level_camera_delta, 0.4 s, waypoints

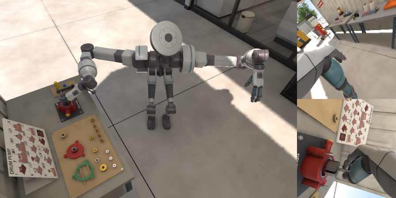R -654 1083 980, -82 45 36, -41 -2 -91, 8, tips 21 44 153, 33 73 155, 8 74 154. L 706 970 909, 0 100 0, -2 0 100, 119, tips 21 14 152, 30 -130 154, 6 -130 154. Base. Camera 1230, 0 75 66, 100 0 0

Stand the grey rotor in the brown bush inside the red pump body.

R503504500499501499492t500533486i497481493m499484492 L501500500 B500500500
